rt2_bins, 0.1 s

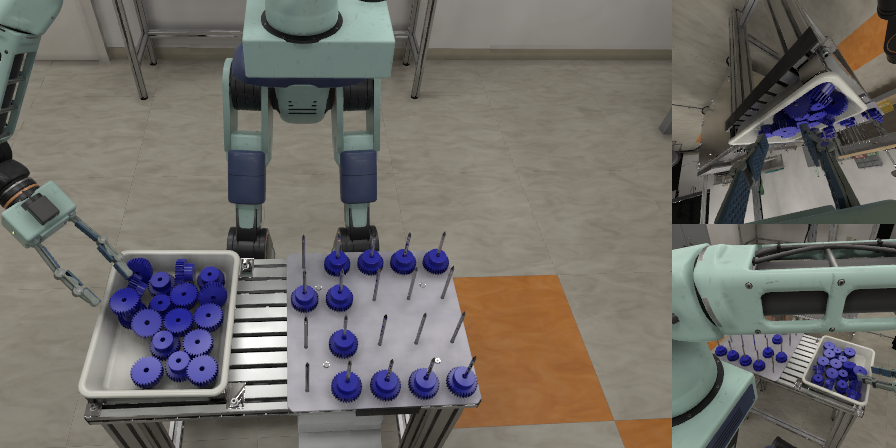R 421 -339 87, 50 65 -58, -79 61 0, 57. Base. Camera 958 -6 871, -64 6 -76, 5 100 4

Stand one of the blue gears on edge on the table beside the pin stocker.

0 131 132 125 128 128 128 151 128 128 128
